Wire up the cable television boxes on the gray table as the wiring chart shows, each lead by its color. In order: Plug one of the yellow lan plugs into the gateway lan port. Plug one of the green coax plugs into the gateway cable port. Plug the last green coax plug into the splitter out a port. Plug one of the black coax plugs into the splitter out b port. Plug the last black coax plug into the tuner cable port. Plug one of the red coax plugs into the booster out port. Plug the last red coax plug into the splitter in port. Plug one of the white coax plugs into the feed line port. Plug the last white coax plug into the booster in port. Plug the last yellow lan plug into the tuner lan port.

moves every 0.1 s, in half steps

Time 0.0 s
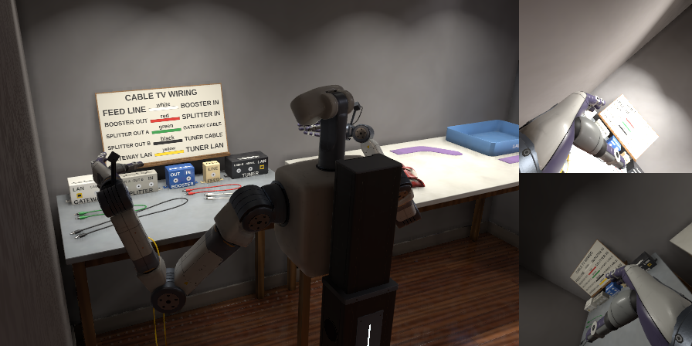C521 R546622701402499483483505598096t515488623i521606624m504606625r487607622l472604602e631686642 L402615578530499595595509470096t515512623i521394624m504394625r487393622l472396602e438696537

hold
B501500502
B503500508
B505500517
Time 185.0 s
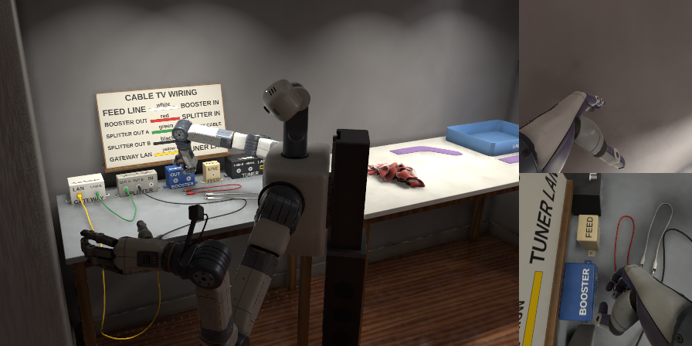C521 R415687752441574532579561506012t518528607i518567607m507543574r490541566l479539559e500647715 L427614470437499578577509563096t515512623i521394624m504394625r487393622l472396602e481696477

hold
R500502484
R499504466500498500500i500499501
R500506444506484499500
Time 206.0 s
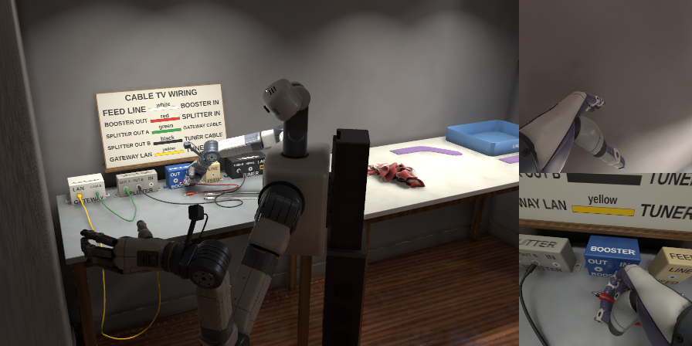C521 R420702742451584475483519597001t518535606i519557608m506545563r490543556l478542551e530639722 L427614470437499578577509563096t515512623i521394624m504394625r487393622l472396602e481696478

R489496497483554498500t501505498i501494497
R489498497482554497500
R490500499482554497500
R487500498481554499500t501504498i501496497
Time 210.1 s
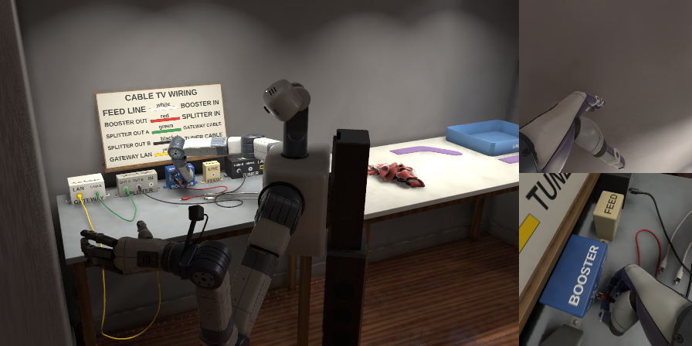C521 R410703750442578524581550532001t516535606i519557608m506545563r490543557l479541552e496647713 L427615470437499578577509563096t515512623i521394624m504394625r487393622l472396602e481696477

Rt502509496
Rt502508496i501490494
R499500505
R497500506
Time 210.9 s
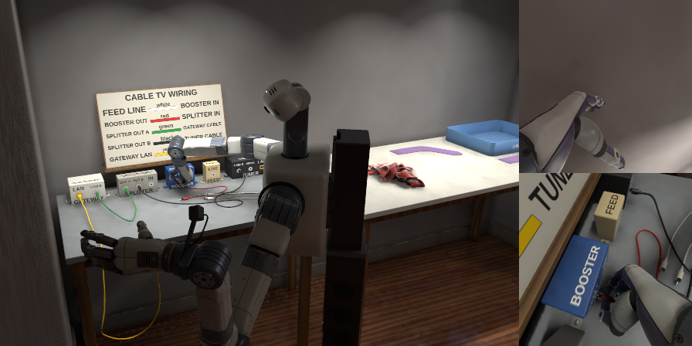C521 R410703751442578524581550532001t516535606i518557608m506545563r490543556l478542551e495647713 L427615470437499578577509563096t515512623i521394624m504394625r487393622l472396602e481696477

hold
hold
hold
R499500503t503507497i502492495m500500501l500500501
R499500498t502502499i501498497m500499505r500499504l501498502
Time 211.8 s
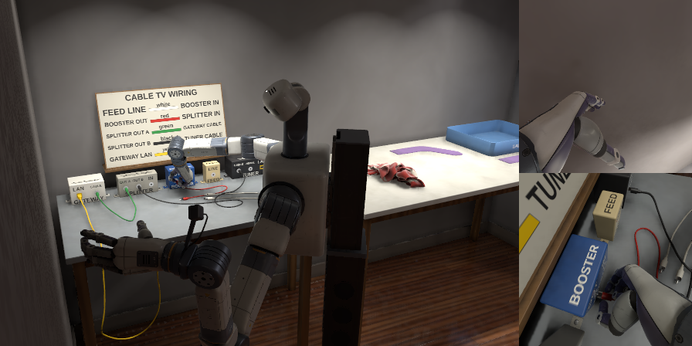C521 R409703751442578525581550532008t517530607i518563608m506544572r490541563l479539558e496647713 L427615470437499578577509563096t515512623i521394624m504394625r487393622l472396602e481696477

R498506492505504501500i500501500m500500502r500500502
R499504494505502501500r500500503
R500504496i500499500r500500503
hold
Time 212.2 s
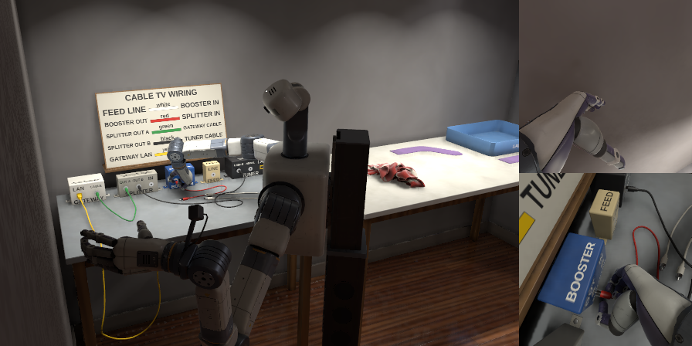C521 R409704749442576529581550532010t517529607i518564608m506543574r490540566l478539559e496647713 L427615470437499578577509563096t515512623i521394624m504394625r487393622l472396602e481696477

Rr500500502
hold
hold
hold
R502502499t500505500i500495500r500500499
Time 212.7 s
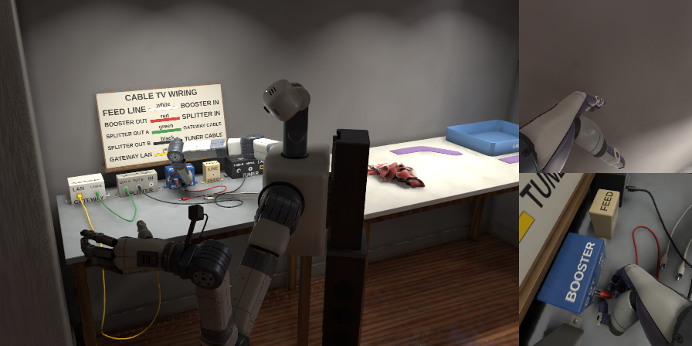C521 R409704749442576529581550532009t517530607i518564608m506543574r490540567l479539559e496648713 L427615470437499578577509563096t515512623i521394624m504394625r487393622l472396602e481696477

R502504499
Ri501495500
R500502500i500501500
Rt500501500
Rt500498499i500499499
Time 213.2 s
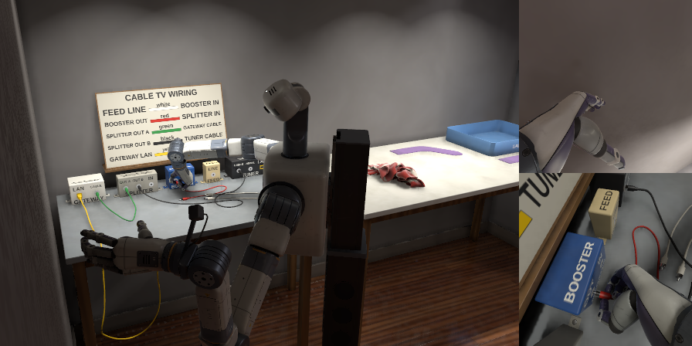C521 R409705749442576529581550532003t517535607i518562608m506544574r490540566l479539559e496648713 L427615470437499578577509563096t515512623i521394624m504394625r487393622l472396602e481696477

Rt500500498i500495498m500500499r500500499
Rt500503497i501492497m500500497r500500497l501500497
Rt501506497i502491496m500500497
Rt501506497i502491496m500500497r500500497
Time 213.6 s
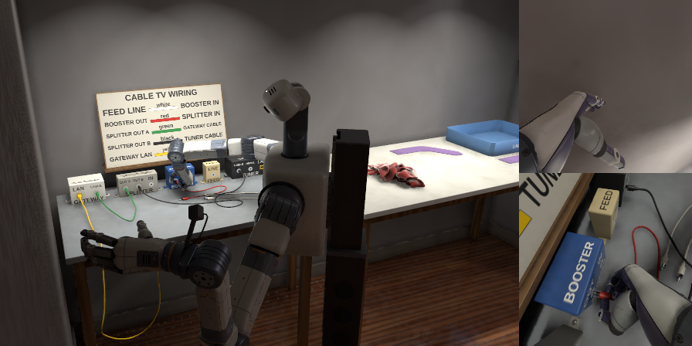C521 R410705749442576529581550532001t518535605i519558607m506543571r490540564l479539557e496648713 L427615470437499578577509563096t515512623i521394624m504394625r487393622l472396602e481696477

Rt501506498m500500497r500500497l501500498
Rt501506498m500500497r500500497l501500498
Rt501507498m500500497r500500497l500500498
R499498505t501512494i502487493m500500497r500500497l500500498
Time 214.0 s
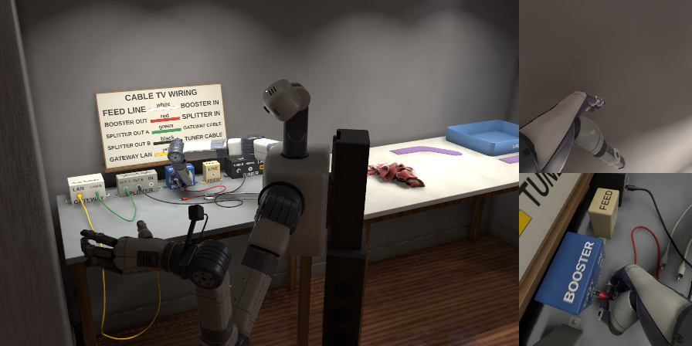C521 R409705749442576529581550532000t518535605i519558607m506544568r490540560l479539554e496648713 L427614470437499578577509563096t515512623i521394624m504394625r487393622l472396602e481696477

R494494513t502517490i503482489m500500497l500501498
R492492518t502518490m500500497r500501498l500501498
R494492517i504482489r500501498
R495494519m500501498l500501499
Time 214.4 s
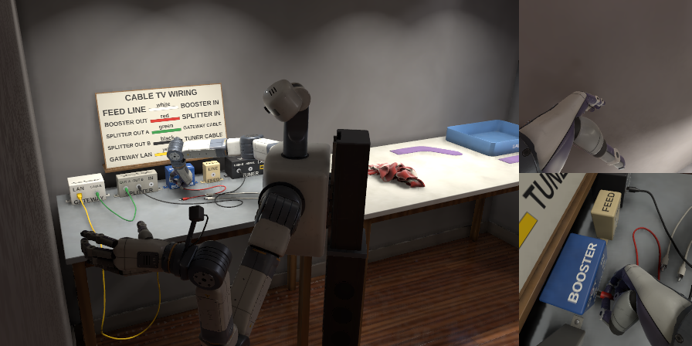C521 R409704750442576529581550532000t516537605i518558607m506544564r491541558l479540552e495648713 L427615470437498578577509563096t515512623i521394624m504394625r487393622l472396602e481696477

R493496520r499501498l500501499
R494498517
R496496516
R494498517i504481489m500501499r500502499l500501499
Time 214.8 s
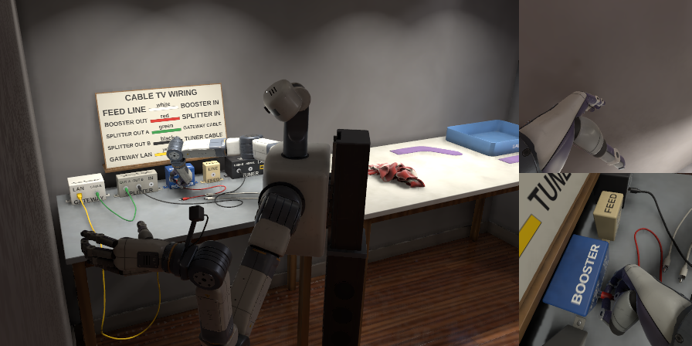C521 R409704751442576529581549532000t515537604i518558607m506545563r490541556l478541551e494647712 L427615470437498578577509563096t515512623i521394624m504394625r487393622l472396602e481696477

R494498517
hold
hold
R500500504
R503500494
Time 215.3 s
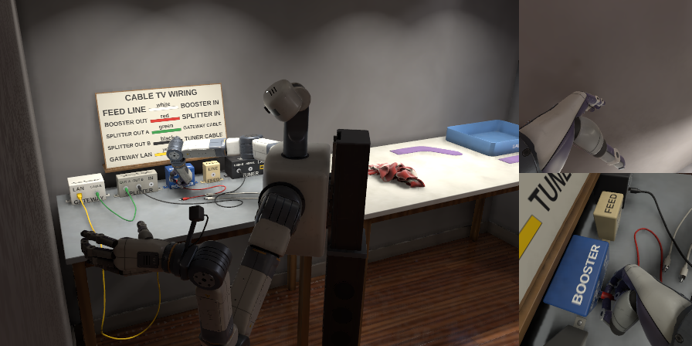C521 R409703751442576529581550532000t515537605i518558608m506545563r490543556l478542551e495647712 L427615470437499578577509563096t515512623i521394624m504394625r487393622l472396602e481696477

R504502491
R502500492
R502500492
Rt503519489i504481487
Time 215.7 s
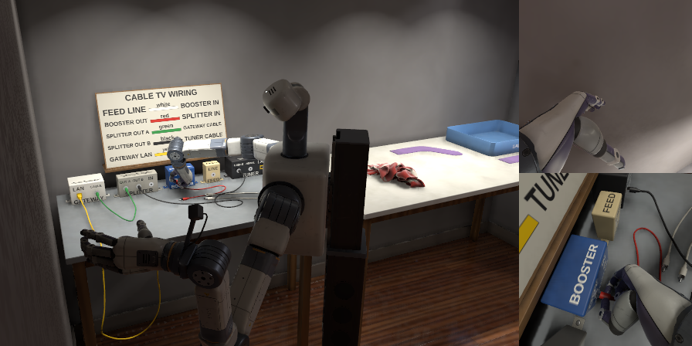C521 R409704751442576529581550532000t517536605i519557608m506545563r490543556l478542551e496647713 L427614471437499578577509563096t515512623i521394624m504394625r487393622l472396602e481696478

hold
hold
Rt502516491i503484489m500499501r500500501l500499501
Rt502505498i501496495m500499505r500499502l501498503
Rt500491501i498510499m500498508r500498505l501498506
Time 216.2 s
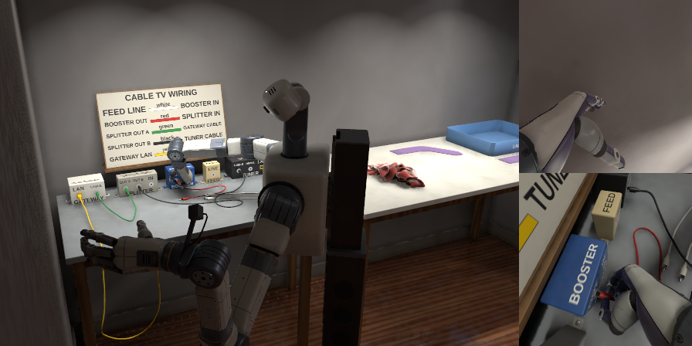C521 R409704751442576529581550532000t517536606i519558608m506545564r490543557l478541552e496647713 L427614471437499578577509563096t515512623i521394624m504394625r487393622l472396602e481696477

Rt499487500i497516500m500500506r500498509
Rt499484501i498516500m500500506r500498508l500499503
R502500499i499509500m500500505r500499507l500500502
Rt500496501i500502500r500500505l500500502
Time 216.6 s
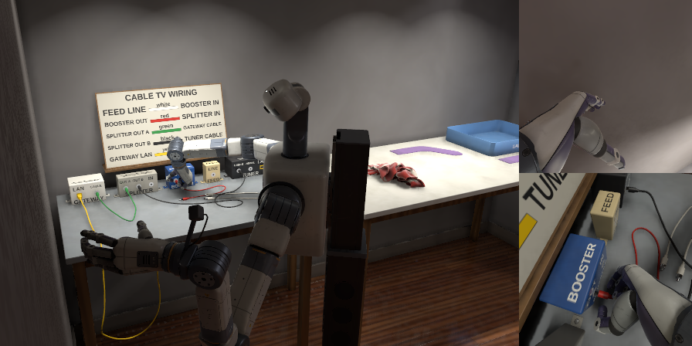C521 R409704750442576529581550532023t517521606i517574607m506544572r490540566l478539557e496647713 L427615470437499578577509563096t515512623i521394624m504394625r487393622l472396602e481696477

hold
Rt500501500l500500502
hold
R505492497
R513482490r500500499l501499500
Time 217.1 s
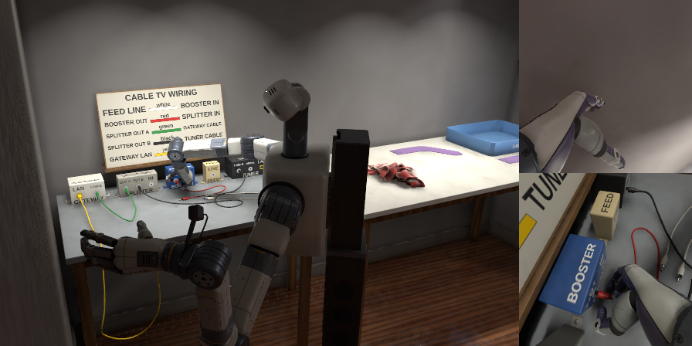C521 R410703750442576529581550532023t517521607i517573608m506544574r490540569l478540559e496647713 L427615470437499578577509563096t515512623i521394624m504394625r487393622l472396602e481696477

R522472485502494499500
R529468479506480499500
R528474477511464496500r500500498
R524484477515452494500
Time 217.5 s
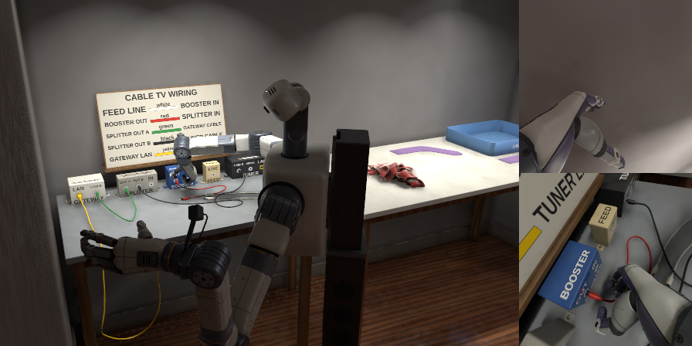C521 R415697745439576524576547545023t517521607i517573608m506544574r490540567l479539559e505645717 L427615470437499578577509563096t515512623i521394624m504394625r487393622l472396602e481696477

R519492477517446493500
R516498479518446492500
R516502479518444492500
R516504479518444492500
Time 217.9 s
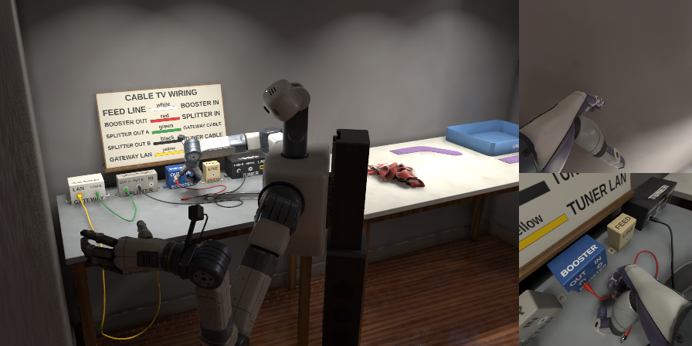C521 R418697740437577510555535576023t517521607i517573608m506544574r490540566l479539559e516642720 L427615470437499578577509563096t515512623i521394624m504394625r487393622l472396602e481696477

R514504480517444493500
R513506479517444493500
R513506479518444494500
R513508479519444493500
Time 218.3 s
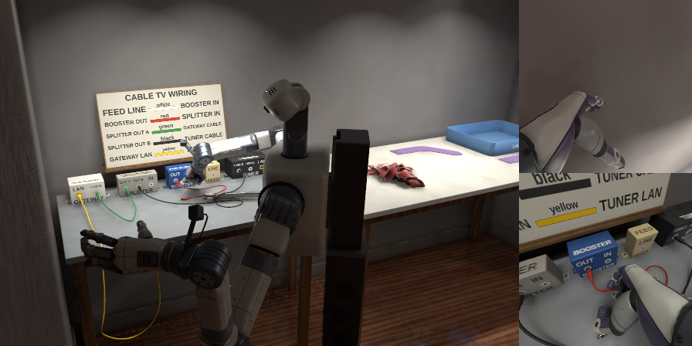C521 R421698735441580494520522595023t517521607i517573608m506544574r490540566l479539559e526640722 L427615470437499578577509563096t515512623i521394624m504394625r487393622l472396602e481696477

R513508479518446492500
R512510477517446493500
R509512476517446493500
R509514476517448493500
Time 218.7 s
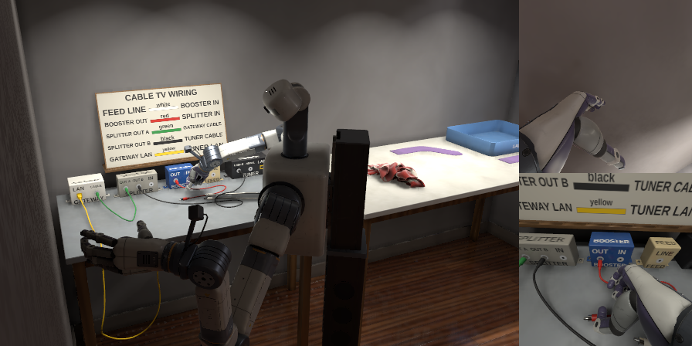C521 R424700730450585483482509598023t517521607i517573608m506544574r490540566l479539559e533638722 L427615470437499578577509563096t515512623i521394624m504394625r487393622l472396602e481696477

R509514479515452494500
R505514481511460496500
R503512485510470497500
R500512488506480499500
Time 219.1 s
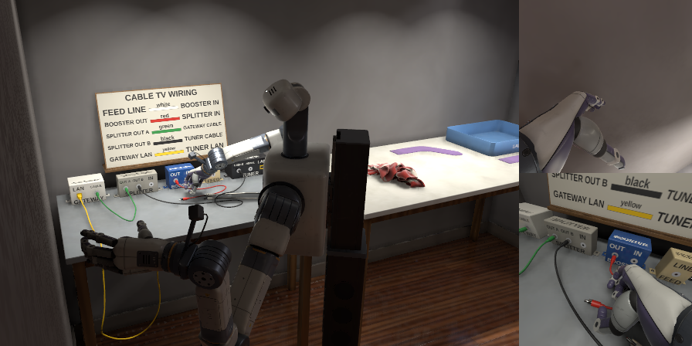C521 R425703726459589478455501589023t517521607i517573608m506544574r490540566l479539559e536637722 L427615470437499578577509563096t515512623i521394624m504394625r487393622l472396602e481696477

R499510494503488498500
R499506498502494499500
hold
hold
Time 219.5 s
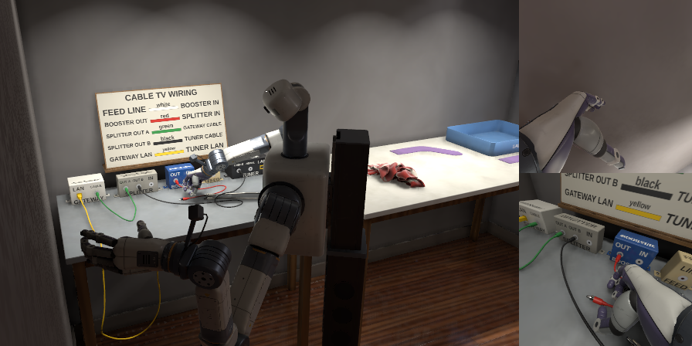C521 R425704725461589477449500586023t517521607i517573608m506544574r490540566l479539559e536638722 L427615470437499578577509563096t515512623i521394624m504394625r487393622l472396602e481696477

hold
R498510497t500505500i500495500
R494522494
R491532492i500495500
R489534493i501496500
